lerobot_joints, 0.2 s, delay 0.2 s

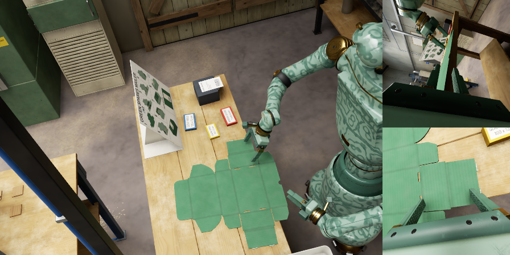R joints 50 30 -56 108 61 -110 98, 535 -149 830, 48 -3 -88, -10 -99 -2, 108. L joints 7 18 -8 89 130 -69 -165, 463 119 808, 42 -91 -1, -5 -1 -100, 30. Torso joints 289. Base. Camera 882 823 2316, -7 -63 -78, -95 29 -15
{"right_j1.pos": 49.5, "right_j2.pos": 29.9, "right_j3.pos": -56.2, "right_j4.pos": 107.8, "right_j5.pos": 60.6, "right_j6.pos": -109.9, "right_j7.pos": 98.3, "right_grip.pos": 98, "left_j1.pos": 6.5, "left_j2.pos": 17.9, "left_j3.pos": -7.6, "left_j4.pos": 89.0, "left_j5.pos": 129.5, "left_j6.pos": -68.6, "left_j7.pos": -165.4, "left_grip.pos": 27, "t1.pos": 289.0, "forward.pos": 0.0, "left.pos": 0.0, "turn_left.pos": 0.0}

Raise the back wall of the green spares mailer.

{"right_j1.pos": 54.1, "right_j2.pos": 28.4, "right_j3.pos": -49.2, "right_j4.pos": 101.8, "right_j5.pos": 83.5, "right_j6.pos": -119.6, "right_j7.pos": 110.4, "right_grip.pos": 88, "left_j1.pos": 13.9, "left_j2.pos": 10.3, "left_j3.pos": -3.4, "left_j4.pos": 78.8, "left_j5.pos": 126.6, "left_j6.pos": -76.4, "left_j7.pos": -166.6, "left_grip.pos": 27, "t1.pos": 289.1, "forward.pos": 0.1, "left.pos": 0.0, "turn_left.pos": 0.0}
